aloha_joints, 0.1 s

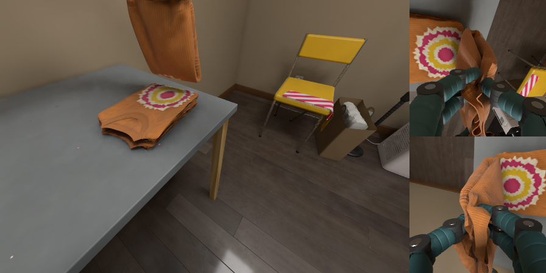R joints 107 22 -76 65 80 -82 -86, 581 59 1066, 39 2 -92, -82 47 -34, 3, tips 0 -14 145, 12 6 148, -12 7 148. L joints 106 53 -94 63 -59 66 4, 631 177 1068, 23 -31 -92, 88 -34 33, 0, tips 0 10 144, 12 -4 148, -12 -5 147. Torso joints 487. Base. Head 0 45. Camera 189 0 1046, 71 0 -71, 0 -100 0
[1.850, 0.931, -1.639, 1.103, -1.027, 1.150, 0.063, 0.00, 0.000, 0.010, 0.144, 0.012, -0.004, 0.148, -0.012, -0.005, 0.147, 1.868, 0.383, -1.323, 1.139, 1.398, -1.434, -1.497, 0.03, 0.000, -0.014, 0.145, 0.012, 0.006, 0.148, -0.012, 0.007, 0.148, 0.487, 0.000, 0.000, 0.000, -0.001, 0.786]

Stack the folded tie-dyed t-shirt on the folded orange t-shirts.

[1.826, 0.934, -1.644, 1.127, -1.041, 1.114, 0.071, 0.00, 0.000, -0.020, 0.125, 0.012, 0.025, 0.130, -0.012, 0.021, 0.131, 1.843, 0.381, -1.335, 1.160, 1.375, -1.416, -1.476, 0.00, 0.000, 0.020, 0.125, 0.012, -0.021, 0.131, -0.012, -0.021, 0.131, 0.487, 0.000, 0.000, 0.000, -0.001, 0.786]
